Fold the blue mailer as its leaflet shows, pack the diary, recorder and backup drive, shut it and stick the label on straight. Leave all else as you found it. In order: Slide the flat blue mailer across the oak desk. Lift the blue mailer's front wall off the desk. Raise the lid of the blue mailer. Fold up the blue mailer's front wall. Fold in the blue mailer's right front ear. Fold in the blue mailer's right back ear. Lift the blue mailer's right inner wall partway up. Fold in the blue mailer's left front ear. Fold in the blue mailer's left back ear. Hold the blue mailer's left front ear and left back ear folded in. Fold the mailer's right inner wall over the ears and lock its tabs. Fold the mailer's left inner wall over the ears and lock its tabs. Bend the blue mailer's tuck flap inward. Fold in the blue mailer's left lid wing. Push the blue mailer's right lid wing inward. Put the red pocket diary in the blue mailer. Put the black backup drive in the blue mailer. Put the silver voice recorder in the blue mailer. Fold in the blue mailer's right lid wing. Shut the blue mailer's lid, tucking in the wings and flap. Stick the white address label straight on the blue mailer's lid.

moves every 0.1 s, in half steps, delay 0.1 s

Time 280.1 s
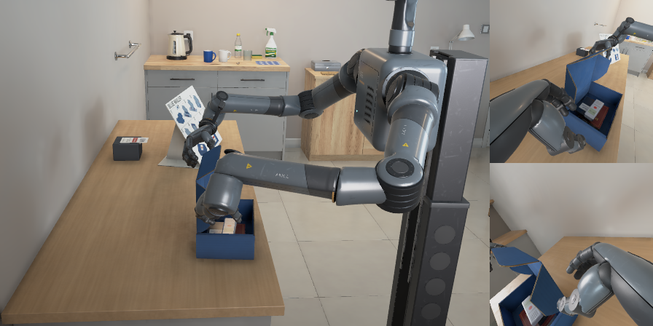C520 R473635630536556425409503459044t516516624i526577625m506577625r485578621e565603695 L493638532543571556580500439045t517484624i526422625m506423625r485422621e578593476

L441486502517476485500
L443488510515480488500
L446490520510486492500
L460492524505492496500
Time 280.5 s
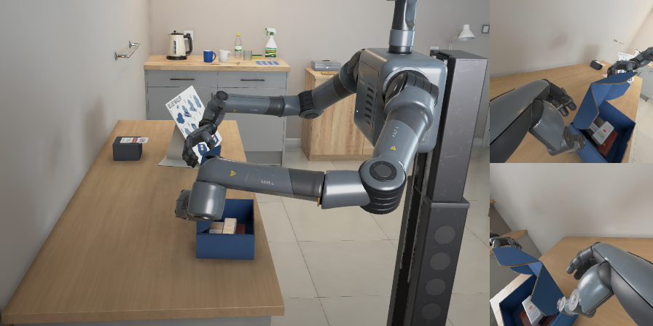C520 R473635630536556425409503458044t516516624i526577625m506577625r485578621e565603695 L480635534539558571589497454045t517484624i526422625m506423625r485422621e570596481

L478496519
L491500511
hold
hold
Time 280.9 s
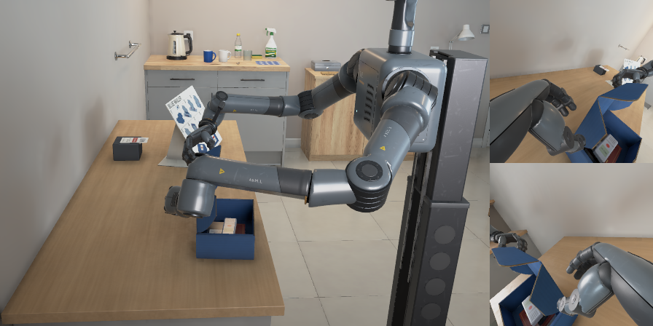C520 R473635630536556425409503459044t516516624i526577625m506577625r485578621e565603695 L474634538538556574590496457045t517484624i526422625m506423625r485422621e565597484

hold
hold
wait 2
R503498502
R506496502
